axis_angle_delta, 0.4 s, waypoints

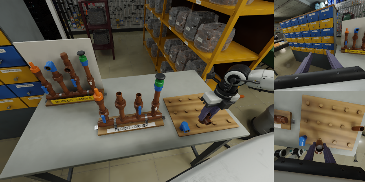R 301 -472 103, 1 0 -100, -24 -97 -1, 32. L 415 485 244, 96 21 -20, 21 -98 0, 62. Base. Head -24 45. Camera 144 -33 606, 65 -29 -71, -41 -91 0

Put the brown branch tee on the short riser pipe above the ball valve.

right position: 2.3 4.2 13.6; rotation: 0.28 0.84 -0.47 0.1; gripper: 0.0
left position: 0.0 0.0 0.0
base: 0.0 0.0 0.0
head: 0.1 -0.1
